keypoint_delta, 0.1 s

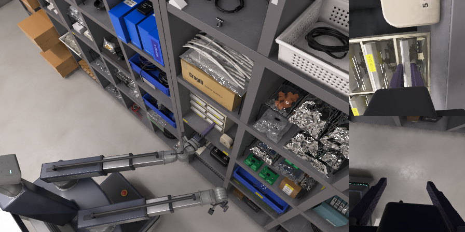R 100 1524 289, 0 100 0, 72 0 -70, 80. L 89 1286 663, 72 0 70, 0 100 0, 13. Camera 2165, -8 86 50, 100 10 0

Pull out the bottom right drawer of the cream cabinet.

R500500500500501500500501500 L491500491500495500500506500
